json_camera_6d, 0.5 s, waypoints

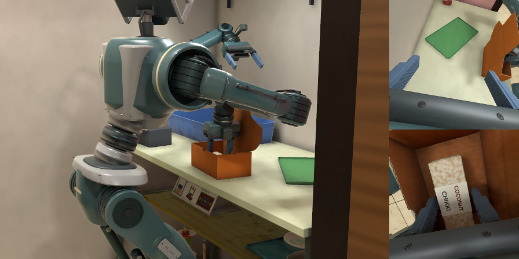R 81 88 1917, -8 92 37, 92 -7 39, 57. L 202 -247 2210, 39 70 -60, -88 8 -47, 110. Base. Camera 1231, 0 -98 -18
{"right": {"position": [0.081, 0.088, 1.917], "rotation": [-0.385, -0.376, 0.843, 0.919, -0.072, 0.387], "gripper": 0.057}, "left": {"position": [0.202, -0.247, 2.210], "rotation": [0.281, -0.709, -0.647, -0.878, 0.081, -0.471], "gripper": 0.110}, "base": [0.000, 0.000, 0.000]}

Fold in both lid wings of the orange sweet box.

{"right": {"position": [0.079, 0.028, 1.874], "rotation": [-0.385, -0.377, 0.842, 0.919, -0.074, 0.387], "gripper": 0.049}, "left": {"position": [0.208, -0.174, 2.210], "rotation": [0.281, -0.709, -0.647, -0.878, 0.081, -0.471], "gripper": 0.061}, "base": [0.000, 0.000, 0.000]}
